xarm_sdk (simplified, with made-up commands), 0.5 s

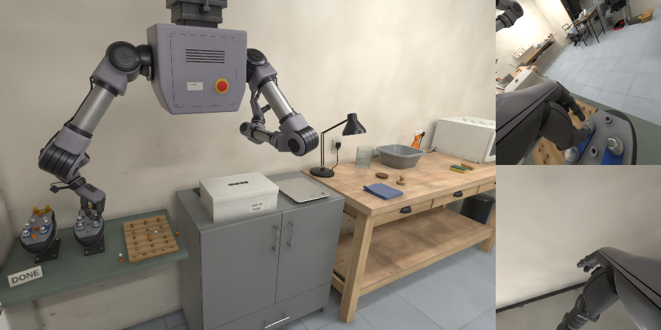R 237 -423 664, 2 -73 68, 82 40 41, 96, tips 15 -12 123, 26 105 124, 5 106 125, -16 106 122, -40 102 103. L 192 382 204, 1 1 -100, 52 86 1, 5, tips 15 -32 124, 21 -59 126, 5 -45 62, -12 -43 55, -28 -40 51. Base. Camera -971 302 813, 83 -43 -34, -45 -89 3
right.set_servo_cartesian([236.9, -423.0, 664.4, 30.9, 37.1, -43.8])
right.set_gripper_position(850)
right.move_thumb(15.0, -12.1, 123.1)
right.move_index(25.9, 105.4, 124.4)
right.move_middle(5.0, 106.3, 125.3)
right.move_ring(-16.1, 106.2, 121.7)
right.move_little(-39.7, 102.0, 103.2)
left.set_servo_cartesian([191.9, 382.4, 204.1, 179.2, 0.0, 149.0])
left.set_gripper_position(45)
left.move_thumb(14.7, -31.7, 123.6)
left.move_index(21.5, -58.7, 125.5)
left.move_middle(5.0, -44.8, 62.3)
left.move_ring(-11.8, -43.0, 55.3)
left.move_little(-27.7, -40.0, 50.5)
base.move(0.0, 0.0, 0.0)

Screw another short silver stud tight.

right.set_servo_cartesian([236.6, -422.9, 664.3, 30.9, 37.2, -43.8])
left.set_servo_cartesian([192.0, 392.9, 210.1, 179.7, 0.3, 210.0])
left.set_gripper_position(105)
left.move_thumb(14.7, -27.7, 124.7)
left.move_index(22.5, -64.8, 125.9)
left.move_middle(5.0, -43.8, 74.0)
left.move_ring(-11.4, -40.3, 65.2)
left.move_little(-27.2, -37.8, 59.2)
base.move(-0.1, 0.1, 0.0)
